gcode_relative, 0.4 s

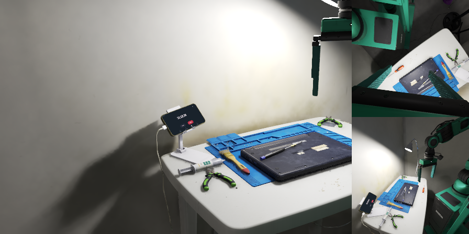R 407 306 250, 0 0 -100, 0 100 0, 128. Camera -418 359 460, 86 41 -31, 41 -91 -8

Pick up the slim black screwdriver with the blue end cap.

G91 G1 X12.3 Y19.0 Z-0.6 A0.0 B0.1 C-3.0 S128.0
